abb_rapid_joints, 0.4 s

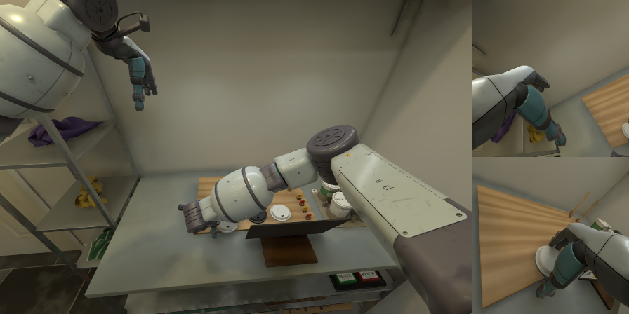R joints 94 14 -122 97 48 -92 143, 637 -19 32, 7 -8 -99, 68 -72 11, 108, tips 21 -6 153, 34 122 155, 9 123 154. L joints 91 39 -46 100 56 -103 43, 743 196 561, 0 0 -100, -100 0 0, 119, tips 22 14 152, 30 -130 154, 6 -130 154. Torso joints 550. Base. Camera 140 -11 746, 81 -10 -58, -12 -99 0
T_ROB_R: MoveAbsJ [93.6,14.5,-121.8,97.3,47.9,-91.6,143.3], vmax, fine, tool0;
T_ROB_R: g_MoveTo 108.1;
T_ROB_R: Set_thumb [20.9,-6.4,153.4];
T_ROB_R: Set_index [33.6,121.7,154.9];
T_ROB_R: Set_middle [8.7,122.6,154.3];
T_ROB_L: MoveAbsJ [90.6,38.9,-46.4,100.1,56.0,-103.4,42.9], vmax, fine, tool0;
T_ROB_L: g_MoveTo 119.0;
T_ROB_L: Set_thumb [21.5,13.6,151.9];
T_ROB_L: Set_index [29.9,-129.6,153.6];
T_ROB_L: Set_middle [5.8,-130.1,154.5];
Set_torso [549.9];
Set_base [0.0,0.0,0.0];

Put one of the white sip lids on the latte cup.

T_ROB_R: MoveAbsJ [92.9,12.7,-122.4,96.9,47.0,-94.1,144.7], vmax, fine, tool0;
T_ROB_R: Set_index [33.8,122.3,154.5];
T_ROB_R: Set_middle [8.7,123.1,154.4];
T_ROB_L: MoveAbsJ [90.6,38.8,-46.4,100.1,56.0,-103.4,42.9], vmax, fine, tool0;
